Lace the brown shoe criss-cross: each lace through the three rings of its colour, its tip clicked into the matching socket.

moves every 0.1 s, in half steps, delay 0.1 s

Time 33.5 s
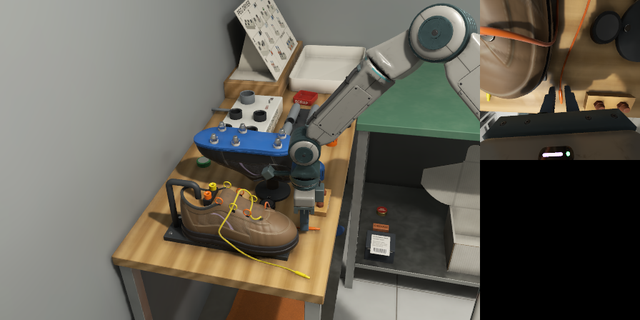C533 R525691468500600500514500599018e583568452

R497516500500496500500
R499510499
R500502500500500500482
R500502500500500500500
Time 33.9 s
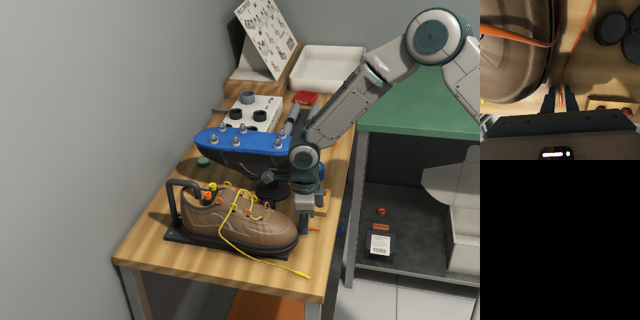C533 R524693468500600500513500599007e582569453

R501502501
hold
R500500500500502500500
R496482501500516503500
R490460504501532507500
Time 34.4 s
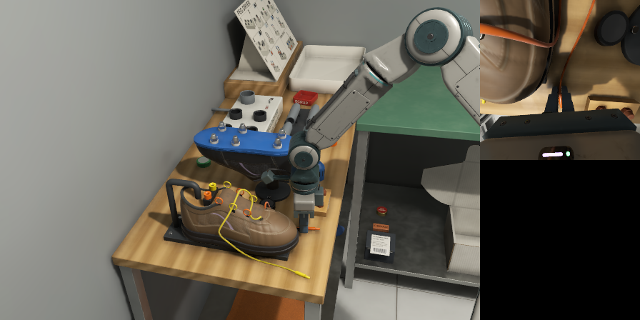C533 R524691468499600500517500598006e582568452

R484440507501544510500
R480430508500552511500
R477430511500556511500
R478436512500556511500e515468472
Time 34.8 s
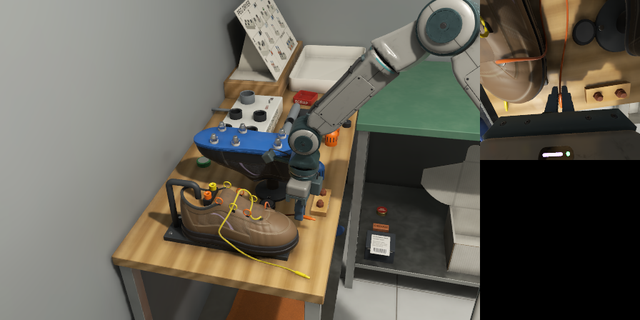C533 R520677470491600502552503585006e586559445

R477442514500556511500
R480448516500556511500
R478450518500556511500
R477452519501556513500
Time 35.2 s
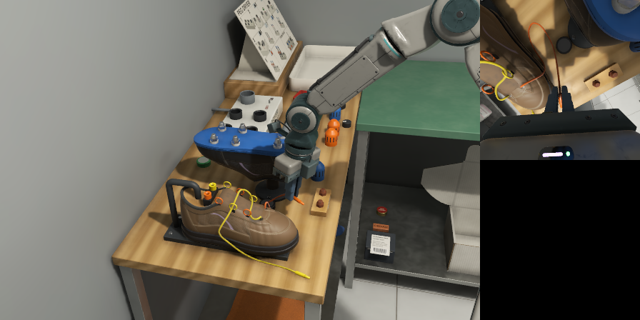C533 R515666473485599506582509556006e587554439

R478456518503556511500
R477462511503556511500
R476472501500558511500
R476482492500558511500
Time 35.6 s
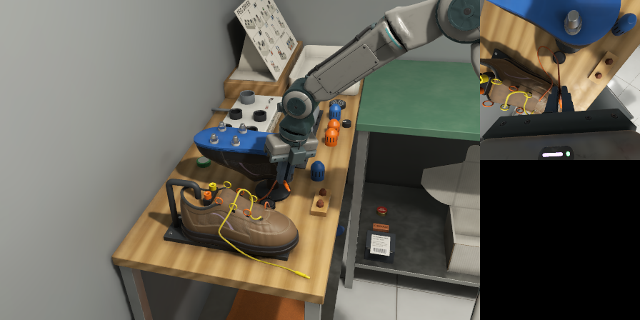C533 R510657475481597514597517517006e584550431

R476490484501556513500
R477498475503556511500
R477506470503556511500
R474512467501556513500
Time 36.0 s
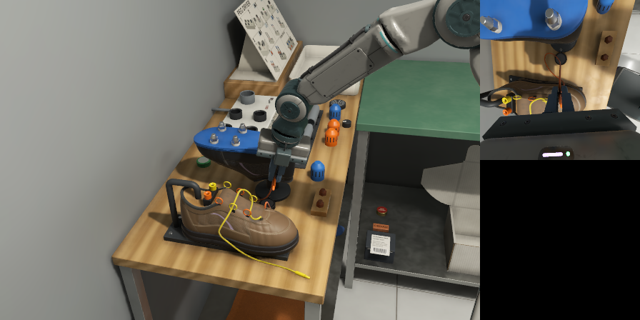C533 R506657471480595522595524481006e578549421

R477514467500554511500e466506458
R478514468500548508500
R474518470501536507500
R474522470500524506500
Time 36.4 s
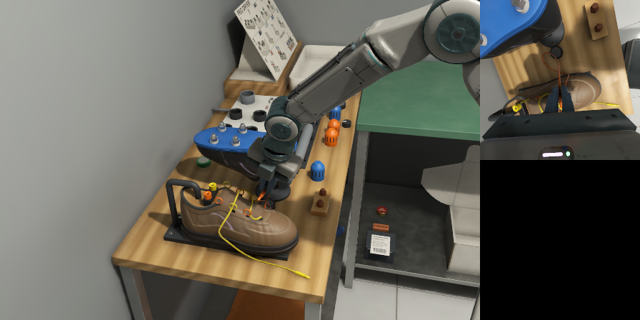C533 R500660463483594530578531445006e570551412

R484516480
hold
hold
hold
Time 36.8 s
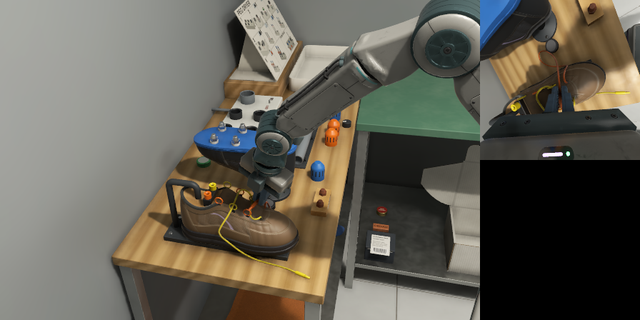C533 R498662461483594530575532442006e568553410

hold
hold
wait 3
R500500500500502500500
R496502498500498500500
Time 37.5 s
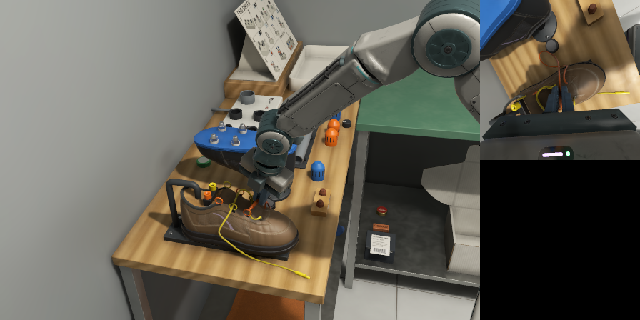C533 R498662461483594530574532441006e568553410

R490508498500490503500
R486510494498482504500
R485508490497478503500
R485504487497476503500
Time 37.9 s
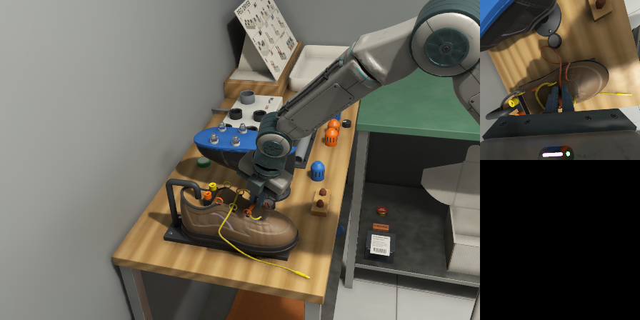C533 R495664459478594527580533450006e568553412

R486504486496476504500
R486504486496476504500
R485504487497480503500
R488504490499486501500
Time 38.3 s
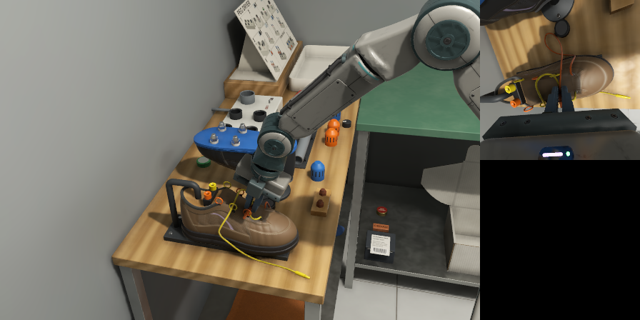C533 R492665456472594521587534463006e570553417

hold
R500500500499498501512
hold
hold
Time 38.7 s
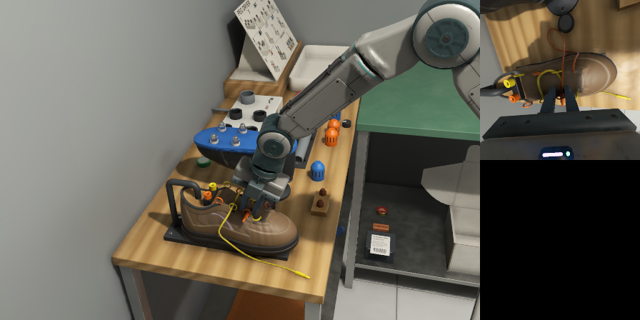C533 R491665456471594519587534466018e570553418

hold
R504490499
R510472496
R510462488506500497500
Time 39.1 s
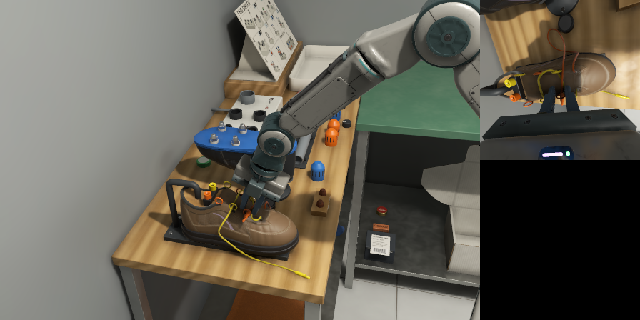C533 R492661455471594520587534466018e572552418

R503466475513498496500
R492488466516496493500
R485512473514496495500
R486522486510498496500
